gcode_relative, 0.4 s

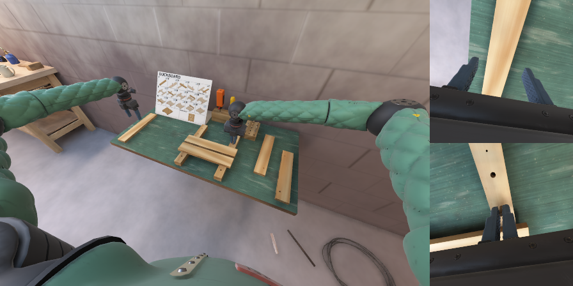R 737 21 55, 1 0 -100, -22 -98 0, 6. L 807 674 93, 1 0 -100, -21 -98 0, 74. Base. Head 11 45. Camera 144 20 641, 68 13 -72, 18 -98 0

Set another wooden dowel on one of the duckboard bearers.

T1 G91 G1 X-0.1 Y-0.4 Z-5.9 A0.0 B0.0 C0.0 S0.0
T2 G91 G1 X-0.4 Y-0.1 Z0.4
